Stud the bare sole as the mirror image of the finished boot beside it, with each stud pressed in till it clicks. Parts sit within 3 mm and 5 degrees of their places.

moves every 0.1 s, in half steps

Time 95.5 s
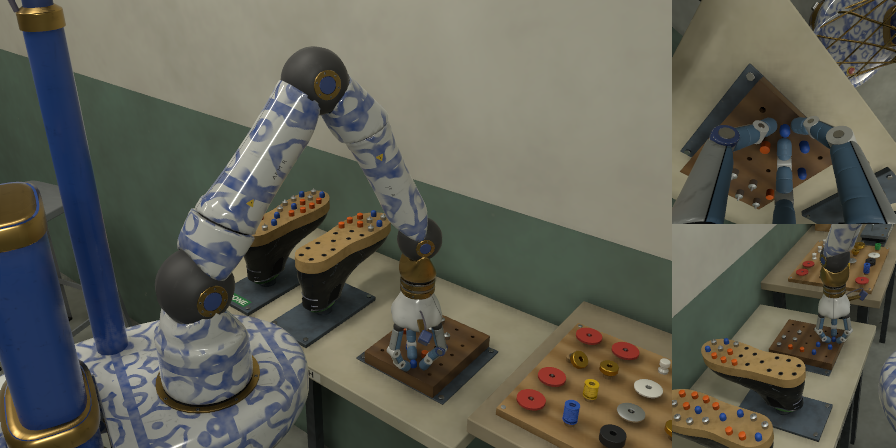C528 R531710499500600500411500545019t500482647i515509647m485509647e490578490

hold
Rm499500500
Rt500503500i497498500m502498500
Rt500505500i495497500m504497500
hold
Rt500505500i495497500m504498500
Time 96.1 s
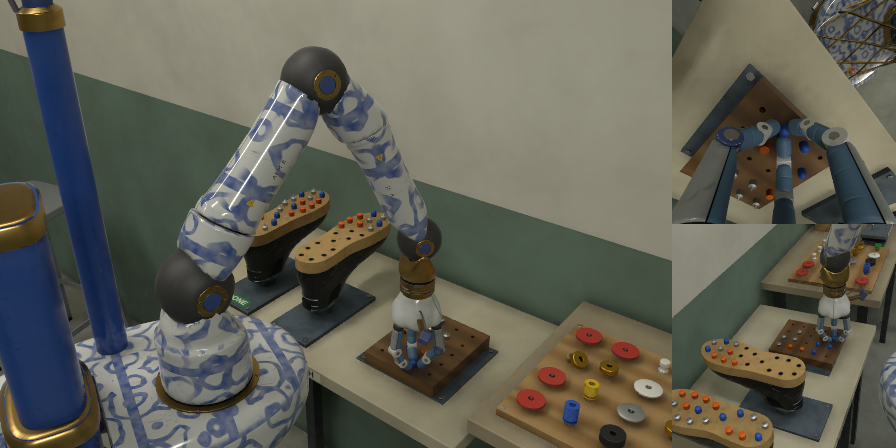C528 R531710499500600500411500545011t500486647i512507647m488507647e490578490

Rt500505500i495497500m504498500
Rt500501500i499499500m501500500
Rt500503498i495497497m505497497
Rt500506496i491495494m509495494
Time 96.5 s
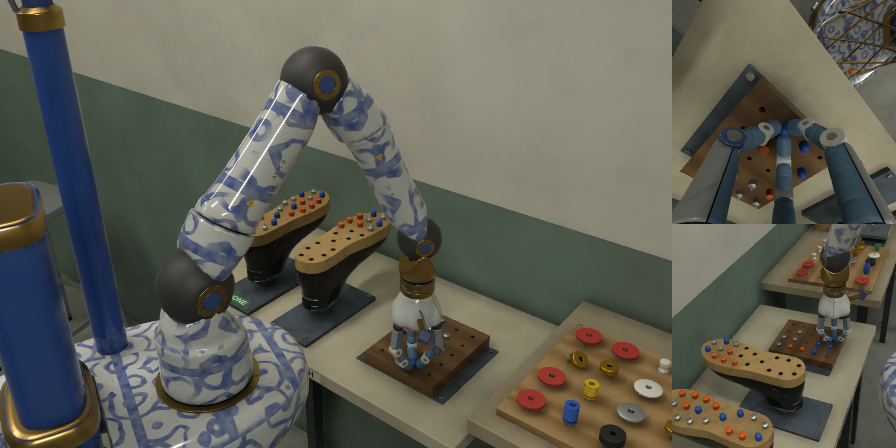C528 R531710499500600500411500545009t500488647i511506647m489506647e490578490

Rt500509495i488493493m512493493
R500492500m511494494
R500480500t500508496i489494494
R500468500e475484500
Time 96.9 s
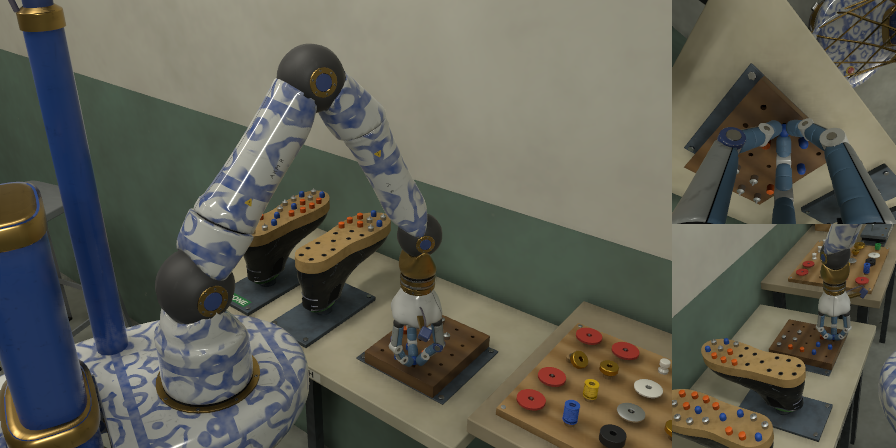C528 R531707499500600500411500545007t500488646i510506646m489506646e489577489

R500456502
R495442513
R492430525
R483428543
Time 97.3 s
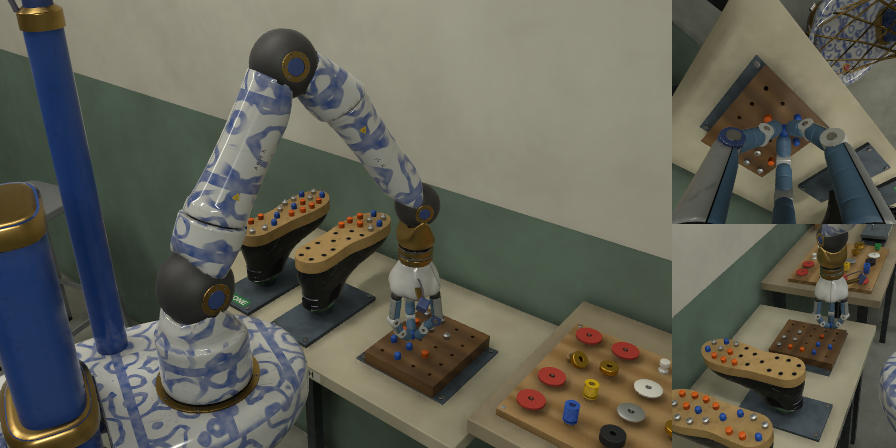C528 R530696502500600500411500545007t500488646i510506646m489506646e480571487

R477430562
R472436574
R471442579
R468448583
